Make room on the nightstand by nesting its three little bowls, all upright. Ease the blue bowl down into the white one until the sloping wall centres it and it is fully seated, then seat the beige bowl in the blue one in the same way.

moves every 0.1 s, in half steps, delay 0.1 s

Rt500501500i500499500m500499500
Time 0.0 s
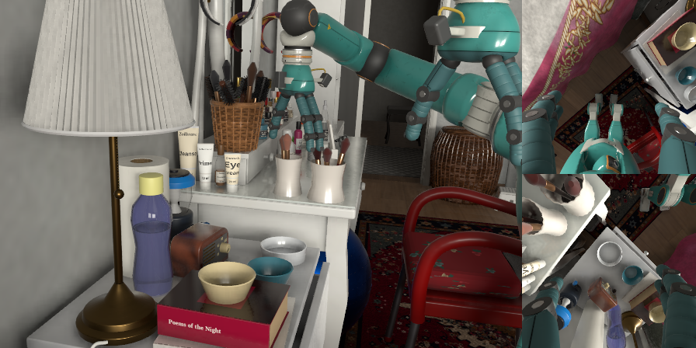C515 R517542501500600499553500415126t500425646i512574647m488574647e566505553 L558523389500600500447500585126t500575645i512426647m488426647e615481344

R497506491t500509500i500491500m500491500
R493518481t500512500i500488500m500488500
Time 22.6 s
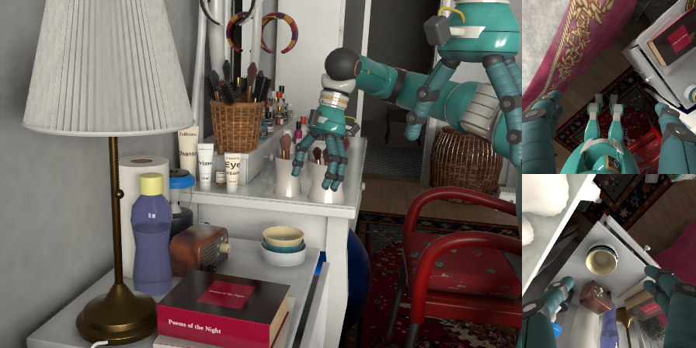C515 R529562502478597487553501415099t500441646i512557647m488557647e585520567 L558523389500600500447500585126t500575645i512426647m488426647e615481344

hold
hold
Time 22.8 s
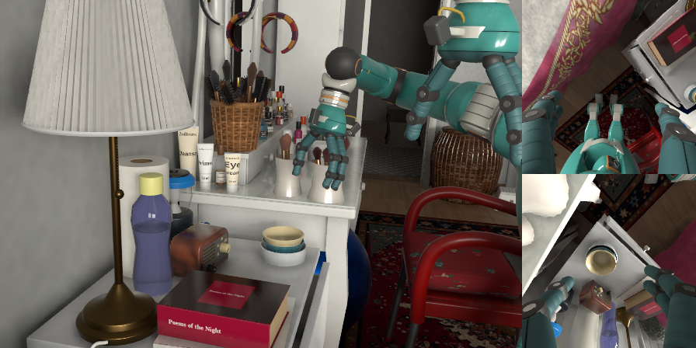C515 R529562501478597487553500415099t500441646i512557647m488557647e585520567 L558523389500600500447500585126t500575645i512426647m488426647e615481344

hold
hold
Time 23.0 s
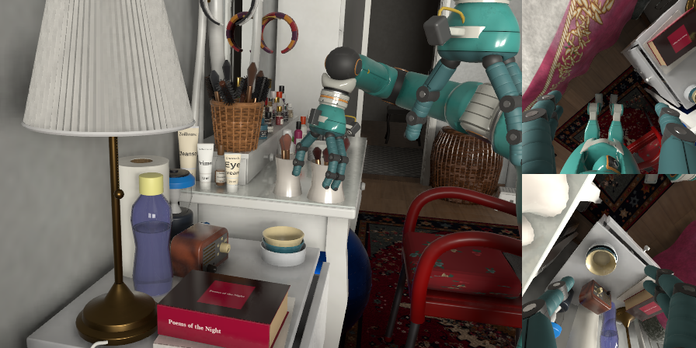C515 R529562501478597487553500415099t500441646i512557647m488557647e585520567 L558523389500600500447500585126t500575645i512426647m488426647e615481344

hold
hold
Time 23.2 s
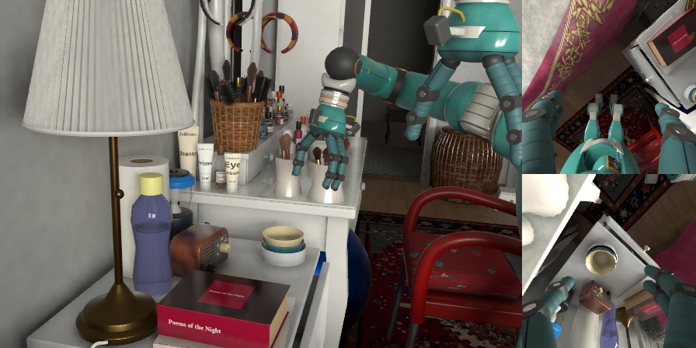C515 R529562501478597487553500415099t500441646i512557647m488557647e585520567 L558523389500600500447500585126t500575645i512426647m488426647e615481344

hold
hold
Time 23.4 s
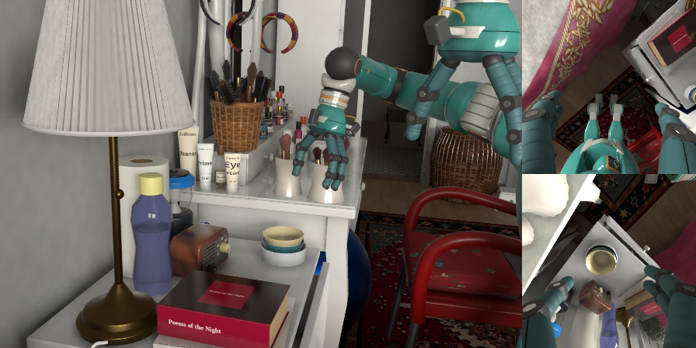C515 R529562501478597487553500415099t500441646i512557647m488557647e585520567 L558523389500600500447500585126t500575645i512426647m488426647e615481344

done
